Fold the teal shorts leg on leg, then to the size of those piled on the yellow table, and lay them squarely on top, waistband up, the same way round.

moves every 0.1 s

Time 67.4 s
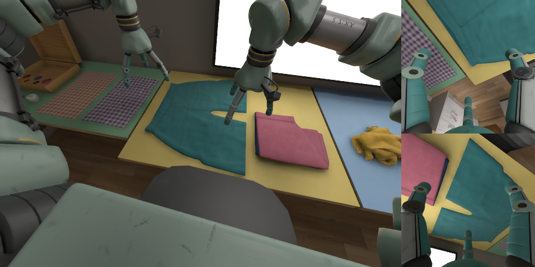C554 R536578339500600500403500524142t500418647i571541647m429541647e598530307 L450574379500600500597500476142t500582647i571459647m429459647e402520326

R501499499t500501500i499500500m501500500 L501498498t500499500i499501500m501500500
R501499498t500509500i492496500m508496500 L501499498t500491500i492505500m508505500
R501500498t500512500i490494500m510494500 Lt500488500i490506500m510506500
R501501497500501500500t500511500i491494500m509494500 L500501498500501500500t500489500i490505500m510506500
R501502496t500508499i491495499m509495499 L500502497t500492500i491505500m509505500
R501504494500502500500t500506500i491495500m509495500 L500504496500502500500t500494500i490505500m510506500
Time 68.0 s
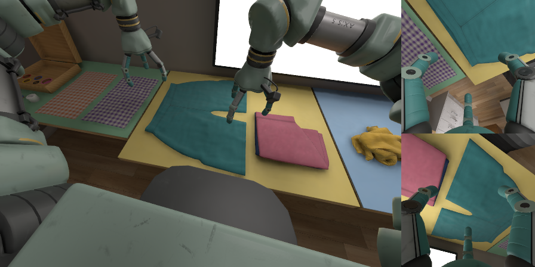C554 R536578339500600500403500524120t500432647i559534647m441534647e598530307 L449574379500600500597500476120t500568647i559466647m441466647e402520326

R501505493500503500500t500505500i491495500m509495500 L500506494500503500500t500495500i490506500m510506500
R501508491500504500500t500506500i490494500m510494500 L500508493500504500500t500495500i491506500m510505500
R501509490500504500500t500507500i490494500m510494500 L499510492501504500500t500493500i490506500m510506500
R501511489500505500500t500508500i490494500m510494500 L499512492501505500500t500492500i490506500m510506500
R502512488501506500500t500508500i490494500m510494500 L498514491500506500500t500492500i490506500m510506500
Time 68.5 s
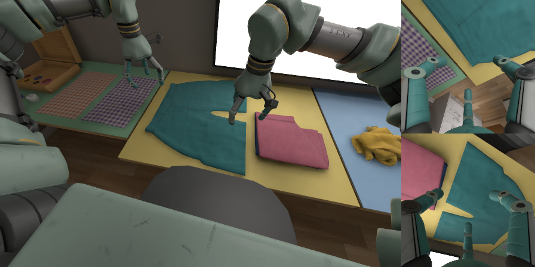C554 R536581336500600500404500528094t500441647i546526647m454526647e599533307 L449577377500600500596500472094t500560647i546474647m455474647e400522325

R502514487501506500500t500508500i490494500m510494500 L498516490500506500500t500492500i490506500m510506500
R502515486500506500500t500508500i490494500m510494500 L498517489500507500500t500491500i489506500m510506500
R502516485500507500500t500508500i489494500m511494500 L498517489500507500500t500491500i489506500m511506500
R502516485500507500500t500511500i495497500m505497500 L498517489500507500500t500489500i495503500m505503500
R501516485500507500500t500512500i495497500m505497500 L499517489500507500500t500488500i496502500m505503500
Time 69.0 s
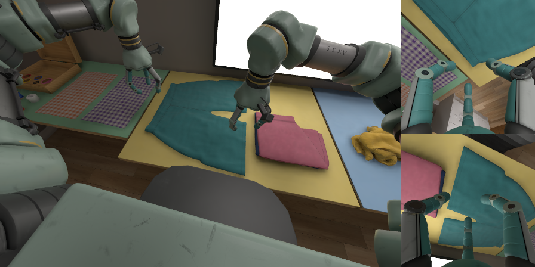C554 R537588331500600500407500537060t500455647i530517647m470517647e602539307 L448585374500600500593500463059t500545647i530483647m470483647e397526324

R501516485500507501500t500512500 L498517489500507500500t500488500
R501516485500507501500t500503499i494496498m506496498 L498517489500507500500t500496499i493504498m507504498
R502516485500507500500t500511497i484491494m516491494 L498517489500507500500t500489496i483510493m517509493
R502516485500507500500t500503499i497498499m503498499 L498518489500507500500t500497500i500500499m499500500
R502516485500507500500t500510498i492495497m508495497 L498518489500506500500i505497502
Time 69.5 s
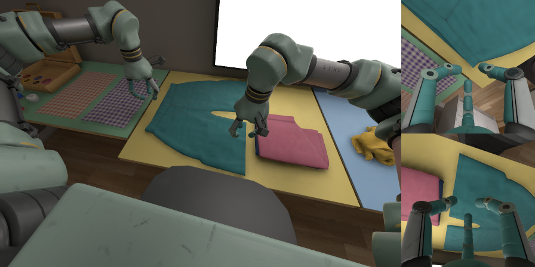C554 R537594326500600500411500545033t500470645i519511644m481511644e604545306 L447592370500600500589500455032t500530645i519489643m482489643e394529323

R502516485500507500500t500499502i509505503m491505503 L498517489500506500500m491495503
R502516485500507500500 L499517489500507500500
R502516485500507500500 L499517489500507500500
R502516485500507500500 L498517489500507500500
R502516485500507500500t500499500 L498518489500507500500
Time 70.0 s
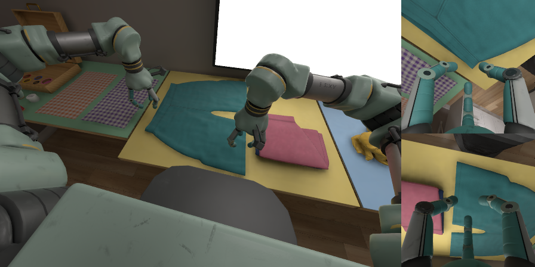C554 R537601321500600500415500553046t500469647i527515646m473515646e605551305 L446599366500600500585500447047t500532647i527484647m473485646e391533322

R502516486500507500500 L498518489500507500500
R502516485500507500500 L498517489500507500500
R501516485500507500500e501524497 L498517489500507500500
R501515485500507500500e502529496 L498517489500507500500
R501515486500506500500e498535496 L498517490501507500500
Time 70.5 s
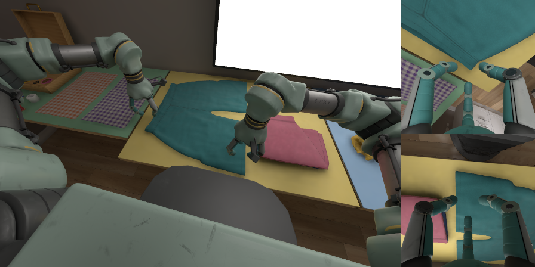C554 R538607316500600500421500561047t500468647i527516646m472516646e606558304 L445606363500600500579500439047t500532647i527484647m473484646e389536321

R502514487500506500500e498533495 L499516490500506500500
R502513487500506500500e499532494 L499515491500506500500
R501511488500505500500e498527495 L499513492500505500500
R501510490500505500500e498524495 L499511492500504500500
R501508492e500520495 L499509493500504500500
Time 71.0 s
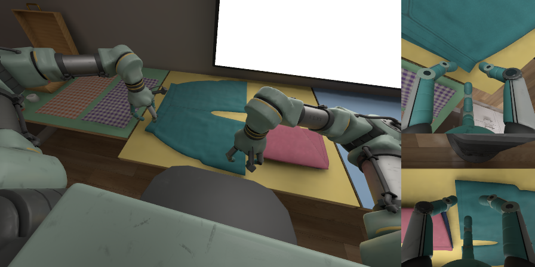C554 R538612311500600500426500567047t500468647i528516646m472516646e606570302 L445612360500600500575500433047t500532647i527484647m473484646e388539320

R501507493500503500500 L499507494
R501505494 L500504496
R501503496 L500502497501502500500
R501502497500501500500 L501501498
hold
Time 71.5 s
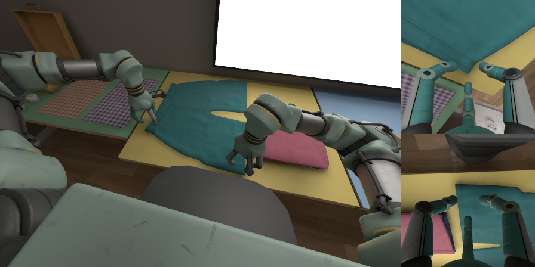C554 R538615310500600500427500569047t500468647i528516646m472516646e605574301 L444615359500600500572500431047t500532647i527484647m473484646e387540320

hold
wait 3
R501498498 L500498498
L501497497
R501497497
L501497498
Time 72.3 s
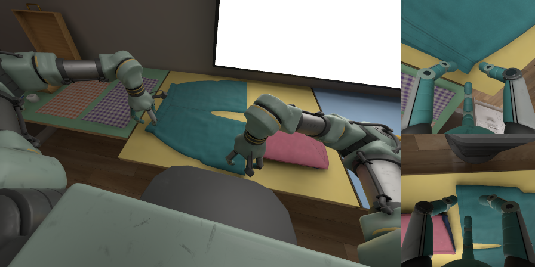C554 R538615309500600500428500569047t500468647i528516646m472516646e605574301 L444615358500600500572500431047t500532647i527484647m473484646e387540320

hold
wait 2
R500500499 L501499499
R500502499 L501501499
R500506499 L501505499
R500510499 L501509499
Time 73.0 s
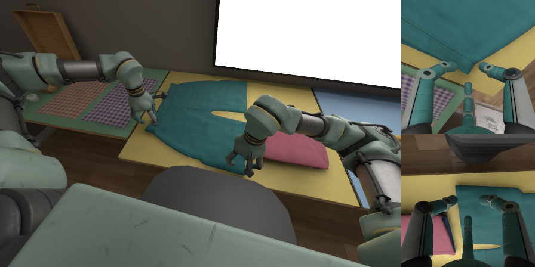C554 R538616309500600500428500569047t500468647i528516646m472516646e605574301 L445616358500600501572500431047t500532647i527484647m473484646e387541320

R500514499 L500513499
R500518500 L500517499
R500521499 L500520500
R500523499 L501522500
R500523499 L501523500
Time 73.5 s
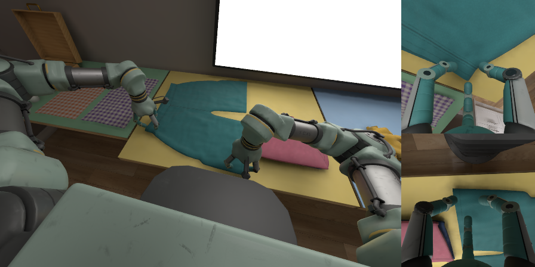C554 R538623310500600500428500569047t500468647i528516646m472516646e606579299 L444623359500600500572500431047t500532647i527484647m473484646e388544321

R499522499 L501522500
R499519500 L500519500
R499516499 L500516499
R500511499 L500511499
R500507499 L501507499
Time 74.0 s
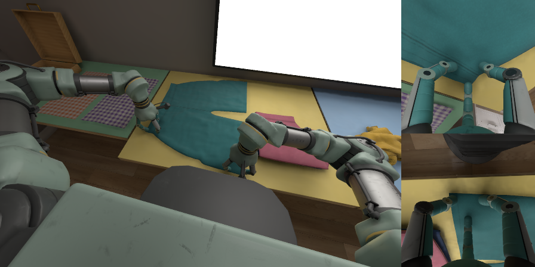C554 R538630310500600500428500569047t500468647i528516646m472516646e605584297 L444630359500600500572500431047t500532647i527484647m473484646e389548322

L501503499
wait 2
R500501499
R500502499 L500502499
R500503499
L500503499i501500500m500500501
R501503499m500501501
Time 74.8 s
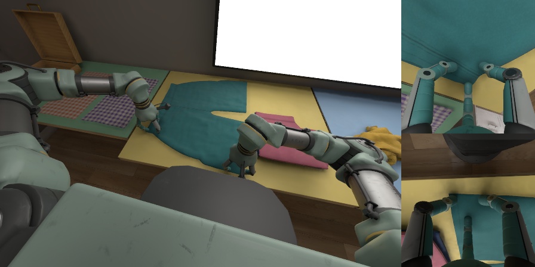C554 R537631310500600500428500569047t500468647i527515646m472515646e605584297 L444631359500600501572500431047t500532647i527484646m473484646e389548322

Ri500501501
hold
Lm499499501
hold
Lt500500499
Lt500499499m500499500
Rt500505498i493497498m506497498 L501502498t500494498i494503498m506503498
R500502499t500511496i486492495m514492495 Lt500488497i486508495m514508495
Rt500519493i477487489m523487489 L501501498t500480493i476514489m524514489
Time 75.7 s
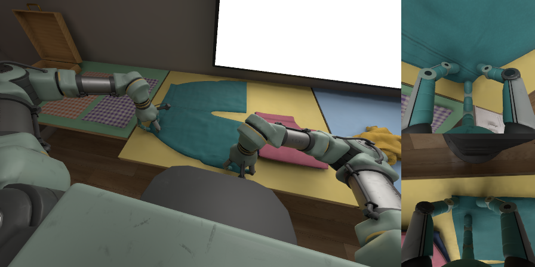C554 R538631310500600500428500569031t500476644i519511644m480511644e605585297 L445631359500600501572500431030t500524644i520489644m481489643e389548323

R500500498t500521492i475485486m526485486 L500499498t500477489i471517483m528516483
Rt500513495i485491492m516491492 Lt500485494i482510491m518510491
Rt500503501i497499501m503498501 Lt500495499i495503499m506503499
Rt500498503i501502504m499501504 Lt500502503i501498503m501499503
R501499499t500498503i503503504m498502504 Lt500511505i510493506m491494506
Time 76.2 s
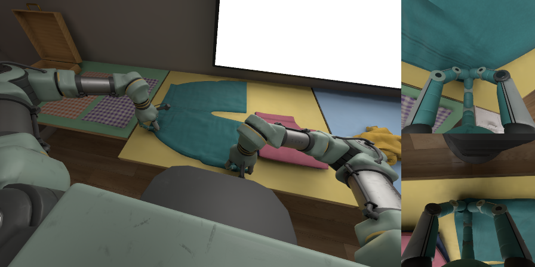C554 R537631310500600500428500569006t500486643i508504640m491504641e605585297 L444631359500600500572500431001t500511641i507498639m493497640e389548322

Rt500500502i502502504m499501503 Lt500515506i516489508m484490508
Rt500501502m500501502 Lt500513505i514491507m485491506
Ri502501503m499501502 Lt500543505i495502499m505502499
Rt500499501m499501502 Lt500527503i477513488m524513488
Ri503501502m498501501 Lt500495495i458524480m542523480
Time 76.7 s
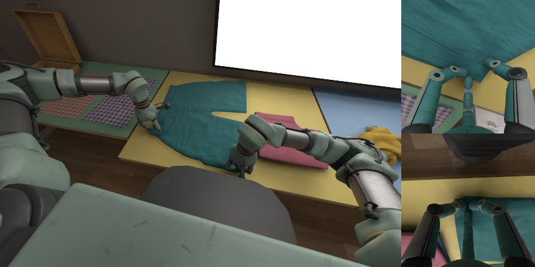C554 R538631310500600500428500569008t500487645i510506644m490506645e605585297 L444631359501600501572500431022t500546649i506498640m495498641e389548322

Rt500498501m498501501 Lt500478492i467519484m533519484
Rt500496502i504503502m496502502 L501501499500500501500t500474490i466516478m534515478
Rt500493502i508505502m493504502 L501499499t500492497i470508480m530507480
Rt500490502i510506502m491505502 Lt500504502i476501487m523501487
Rt500491501m491505501 Lt500501506i519481502m480480502
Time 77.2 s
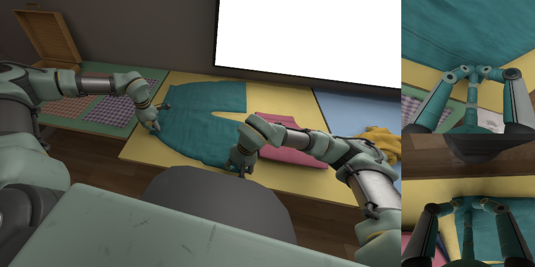C554 R538631310500600500428500569021t500481646i516509645m484509646e605584297 L444631359500600500572500431015t500525642i505509645m495510645e389548322

Rt500492501i508505501m492504501 Lt500500505i524476500m475476500
Rt500493501i507504501m493504501 Li527476499m473475499
Rt500494501i506504502m494503502 Li519478498m481478498
Rt500497501i504502502m496502502 Li505490500m494490500
Rt500507498i493496497m507496497 Lt500492497i486506498m513506498
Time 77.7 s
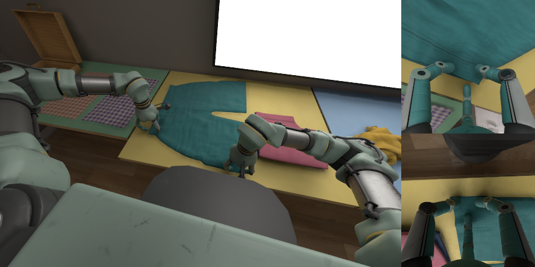C554 R537631310500600500428500569031t500475646i520512646m480512646e605584297 L445631359500600500572500431046t500523646i529480644m470480644e389548322

Rt500516494i482489491m518490491 Lt500483492i472519491m528519491
Rt500523489i473484483m527485483 Lt500475486i464524481m536524481
Rt500516492i480489488m519489488 Lt500482489i474517483m527517484
Rt500508497i490495495m510494495 Lt500489495i485509492m515509492
Rt500506498i492496497m508496497 Lt500491497i488506495m512507495
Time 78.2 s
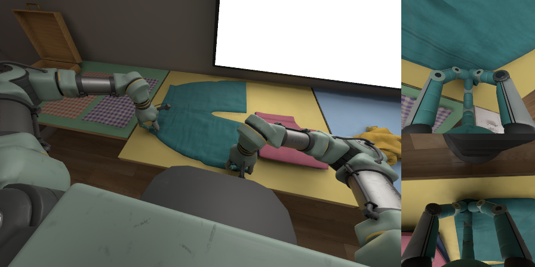C554 R533632305500600500427500568003t500489642i508504640m492504640e601585293 L440632354500600500573500431000t500507641i505499638m493497639e385549316

Rt500508497i489495495m511494495 Lt500490495m513507493
Rt500510496i488494494m512494494 Lt500490496i489505495m512506494
Rt500513494i486493491m515492491 Lt500490497i491504498m510505497
Ri485492490 Lt500494498i495502500m506503499
Ri486493491m514492491 Lt500503501i502498503m498498503
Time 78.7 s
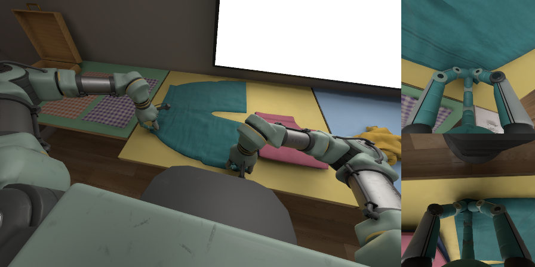C554 R538631310500600500428500569003t500489643i507504642m492504642e605585297 L444631359500600500572500431000t500507644i506497642m493497643e389548322

Rt500511495i488493493m513493493 Lt500508502i508495504m493496504
Rt500509495i489494494m511494494 Lt500508503i508495504m493495504
Rt500509496i490495495m510494495 Lt500508503
Rt500511495i488494493m513493493 Lt500504502i503498502m499499501
Rt500514493i485492490m516491490 Lt500499500i497501499m504503498
Lt500495498i493504496m509505495
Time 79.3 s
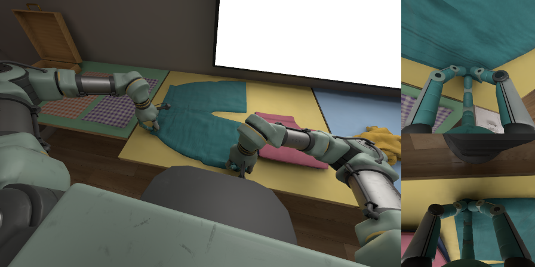C554 R538631310500600500428500569003t500489644i507504643m492504642e605584297 L444631359500600500572500431010t500513645i511494645m488493646e389548322

Rt500513493i486492491m515492491 Lt500492497i490506495m512507494
Rt500515491i483491488m518490488 Lt500492496i490506494m511506494
Rt500519488i478488483m522487483 Lt500487493i486508490m516510489
Rt500521486i477487481m524486481 Lt500485491i483509488m519512486
Ri476486480m525486480 Lt500481488i479511484m523514481
Rt500521486 Lt500480487i478512482m524515479
Lt500479486i478512481m525516478
Li478512481
hold
Lm525516478
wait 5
R501500499 L500498499
R501498499 L500496499
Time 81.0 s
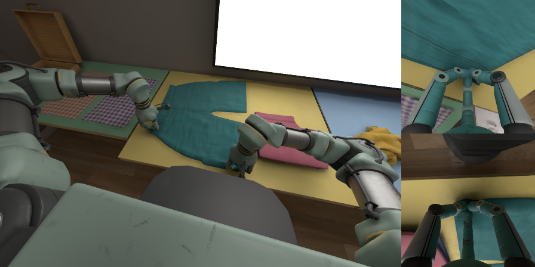C554 R538631310500600500428500569002t500489644i507504642m492504642e605584297 L444631359500600500572500431000t500508644i504499641m494496643e389548322

R501495499 L500493499
R501492499 L501490499
R500487499 L501486499i477512481
R500483498 L501482499
R500479498 L501479499
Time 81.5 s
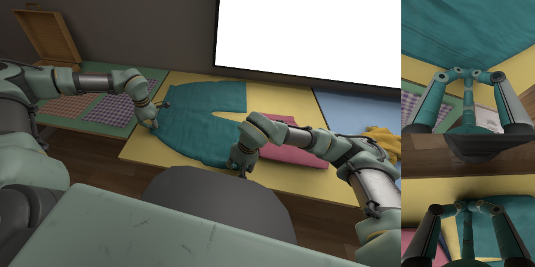C554 R538628310500600500428500569002t500489644i507504643m492504642e605583298 L444628359500600500572500431000t500507644i504499642m495498643e389547322

R500478499 L501478498
R501478499 L501477499
R501479499 L501478499m525514478
R501481499 L500480499
R501484499 L501484499t500501503i503497505m499499504
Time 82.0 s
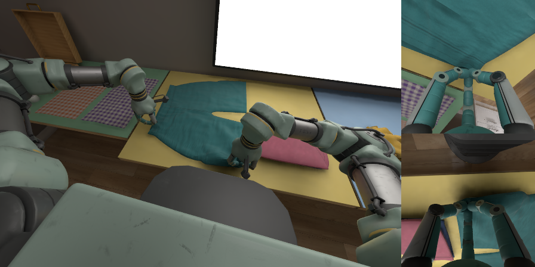C554 R538620310500600500428500569002t500489644i507504643m492504642e605578300 L444620359500600500572500431000t500507644i504499642m495498643e388543321

R501488499 L500488498
R500491499 L501491499t500499502i501498504m500500503
Lt500495500i498501501m504502500
Lt500496499i497501499m504502498
Lt500488493i486508491m516509490
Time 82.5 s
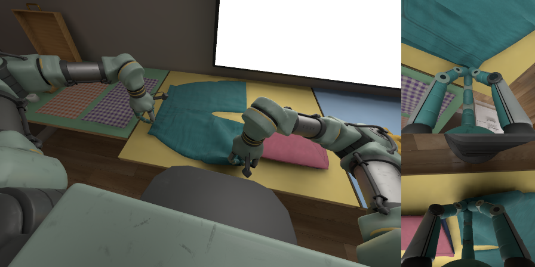C554 R537617310500600500428500569002t500489644i507504643m492504642e605576301 L444617359500600500572500431000t500508648i507496647m493496648e387542320

Lt500494497i493504497m508505496
Lt500496498i495503498m506504497
Lt500502500i501499500m500500499
L501499498500501500500t500517501i516490501m484491501
L502499497500502500500t500533500i528483500m470482500
L504500497500503500500t500535499i531482499m469482499
L505501496500504500500m478487499
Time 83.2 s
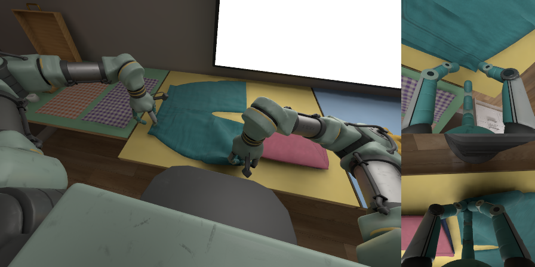C554 R537617310500600500428500569002t500489644i507504643m492504642e605576301 L445617359500600500571500430053t500537648i529483648m471483648e388542320

L506502495500506500500m489494499
L507503494500507500500
L508503493500508500500i502499500
L509503493500508500500
L509503493500509500500
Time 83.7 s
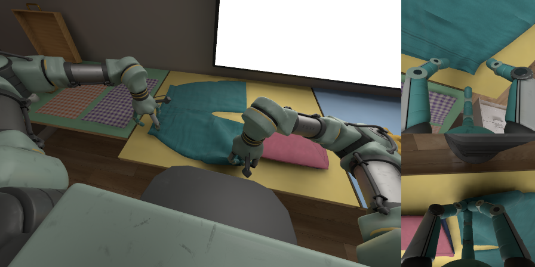C554 R537617310500600500428500569002t500489644i507504643m492504642e605576301 L447619357500600500565500424076t500547646i540477646m460477647e389542321

L509503493500509500500
L509504493500509500500
L509504493500509500500
L509504493500509500500
L509503493500509500500
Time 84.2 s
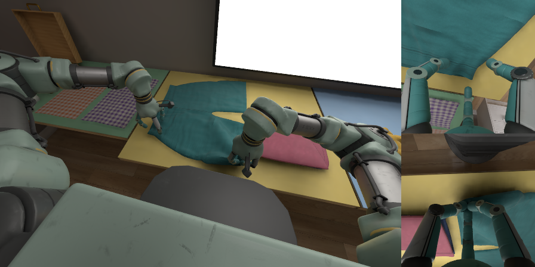C554 R537617310500600500428500569002t500489644i507504643m492504642e605576301 L450621355500600500555500417076t500547646i540477646m460477647e390543323

L509503493501508500500
L508502494501507500500
L506502495500506500500
L504501496
L503500496500503500500
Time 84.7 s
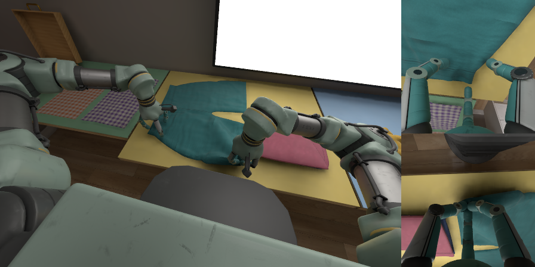C554 R537617310500600500428500569002t500489644i507504643m492504642e605576301 L453622353500600500547500412076t500547646i540477646m460477647e392543324

L502500497
L502501498
L501503498
L501506499
L501509499
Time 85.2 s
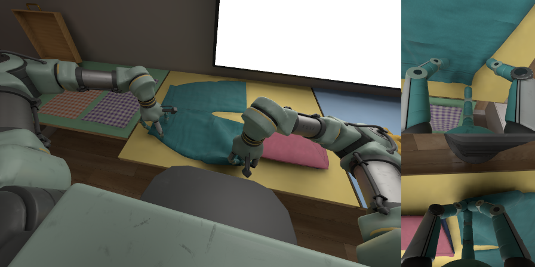C554 R537617310500600500428500569002t500489644i507504643m492504642e605576301 L453623353500600500546500411076t500547646i540477646m460477647e392544325

L501512499
L501514499
L500515498
L500514499
L500512499
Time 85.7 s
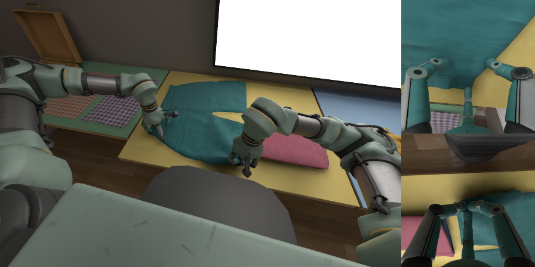C554 R537617310500600500428500569002t500489644i507504643m492504642e605576301 L453629353500600500546500411076t500547646i540477646m460477647e393547325

L501509499
L501506499
hold
Lm500499500
hold
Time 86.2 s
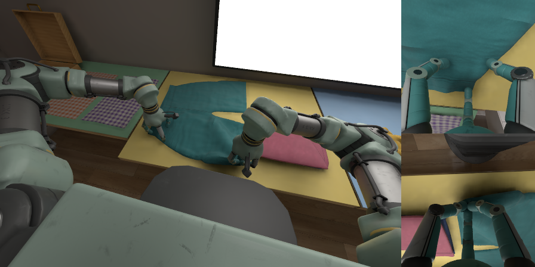C554 R537617310500600500428500569002t500490644i507504643m492504642e604576302 L453631353499600501546501411077t500547646i540477646m459477646e393548326

hold
L500503498t500499500i498501500m502500500
Lt500492499i491506499m510505499
Lt500486498i483510497m517509497
Lt500484497i481511495m520511496
Lt500487498i485509496m515509497
Lt500493500i493504499m507504500
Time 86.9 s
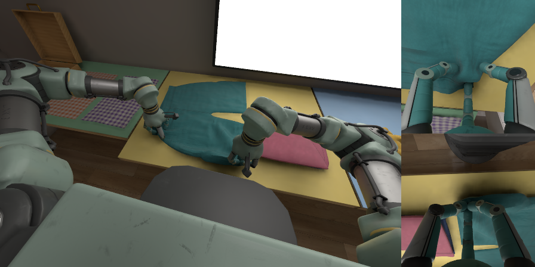C554 R537617310500600500428500569002t500489644i507504643m492504642e604576301 L454632353500600500546500411040t500531644i523487642m477487642e393548326

Lt500497501i499501502m501500502
Li502499503m498498503
Lt500500501
Lt500502501i503498501m496498502
Lt500506502i507496502m492495503
Lt500510502i511493502m488493503
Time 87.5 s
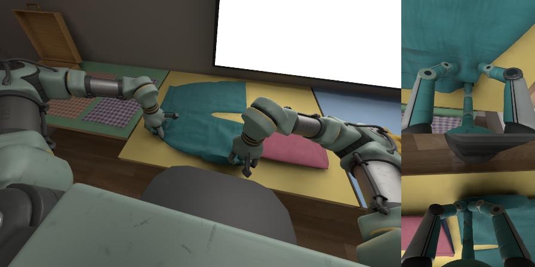C554 R537617310500600500428500569002t500489644i507504643m492504642e604576302 L454631353500600500546500411041t500531645i525486645m477487644e393548326

Lt500510502i511493502m487492503
Lt500510501i510494501m487492502
Lt500508501i509495501m488493502
Li507496501m489494502
Lt500502500i503498501m494497502
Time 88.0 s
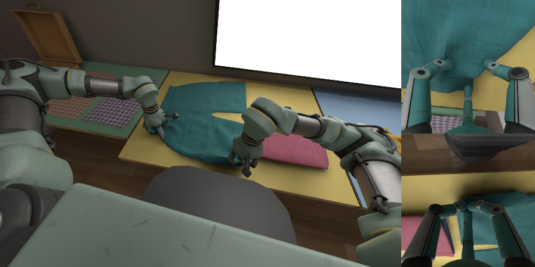C554 R537617310500600500428500569002t500489644i507504643m492504642e604576302 L454631353500600500546500411064t500541647i535480646m467481646e393548326

Lt500496499i495503499m504502500
Lt500488497i485508496m514508497
Lt500481495i477513492m523513492
Lt500482495i479512492m522513492
L500501499t500490498i489506497m511507497
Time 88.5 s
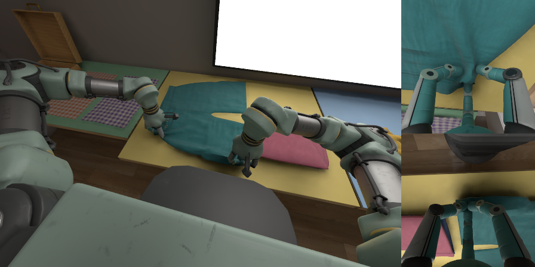C554 R537617310500600500428500569002t500490644i507504643m492504642e605576301 L454632353500600500546500411020t500523642i514492640m487492639e393548326

Lt500497501i499501502m501501502
Lt500501503i504498505m496497505
Lt500502502m495497504
Lt500505502i506496503m492495504
Lt500510503i511493503m487493504
